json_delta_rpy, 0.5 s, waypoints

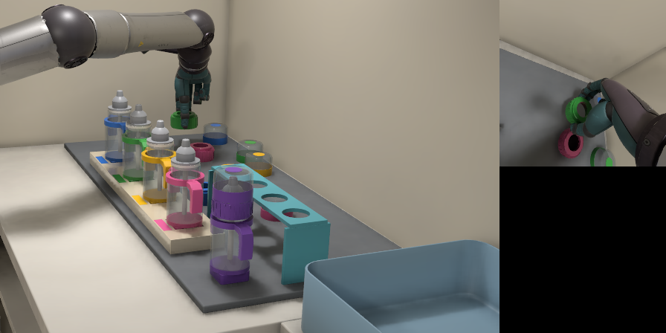R 719 311 887, 0 0 -100, 32 95 0, 53, tips 15 9 125, 24 77 125, 6 77 125, -10 40 64, -21 39 58. Base. Camera 102 -1340 1315, 41 87 -29, 91 -41 4

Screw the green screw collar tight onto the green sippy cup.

{"arm": {"position": {"x": -54.8, "y": -70.7, "z": 54.1}, "rotation": {"roll": 0.3, "pitch": 0.4, "yaw": 24.4}, "grip": 0.38, "thumb": {"thumb_x": 1.0, "thumb_y": 18.4, "thumb_z": -2.0}, "index": {"index_x": -1.0, "index_y": -10.1, "index_z": -1.0}, "middle": {"middle_x": 0.0, "middle_y": -10.0, "middle_z": -2.0}, "ring": {"ring_x": 0.1, "ring_y": 0.4, "ring_z": -5.5}, "little": {"little_x": 1.1, "little_y": 1.0, "little_z": -3.6}}, "base": {"forward": -0.1, "left": 0.1, "turn_left": 0.0}}
